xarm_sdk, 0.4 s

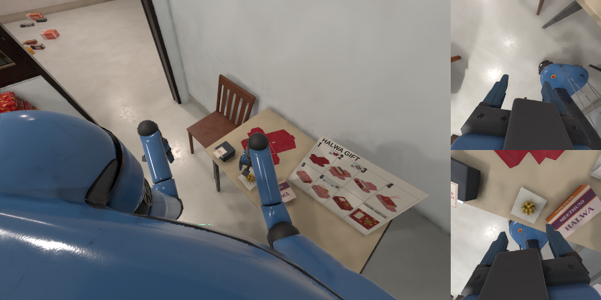R 459 65 160, 1 -1 -100, 14 -99 1, 81. L 351 490 143, 1 1 -100, -4 -100 -1, 71. Base. Camera 95 31 866, 49 23 -84, 42 -91 0
right.set_servo_cartesian([458.7, 64.9, 159.9, 179.6, -0.4, 7.8])
right.set_gripper_position(735)
left.set_servo_cartesian([351.0, 489.8, 142.8, -179.4, -0.3, -2.5])
left.set_gripper_position(644)
base.move(0.0, 0.0, 0.0)

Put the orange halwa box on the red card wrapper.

right.set_servo_cartesian([469.0, 30.2, 148.6, 178.9, -1.4, 24.8])
right.set_gripper_position(506)
left.set_servo_cartesian([348.1, 418.6, 137.1, -178.5, -0.7, -8.2])
left.set_gripper_position(506)
